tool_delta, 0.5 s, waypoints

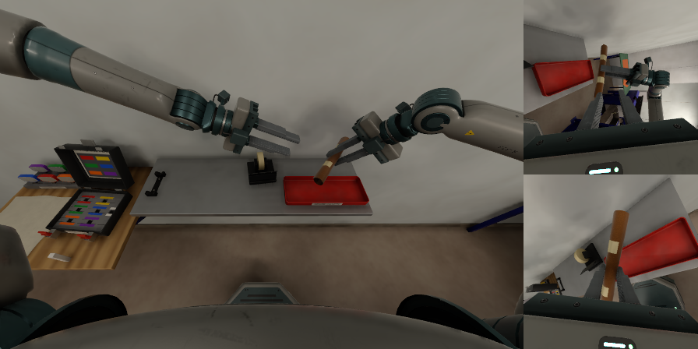R 239 418 400, -43 84 31, 67 54 -51, 27. L 75 319 352, 92 40 1, 40 -92 -1, 38. Base. Head 0 52. Camera 1513, 0 79 62, 100 0 0

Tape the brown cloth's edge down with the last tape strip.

R511544540466521546473 L500500500500500500500 B500500500
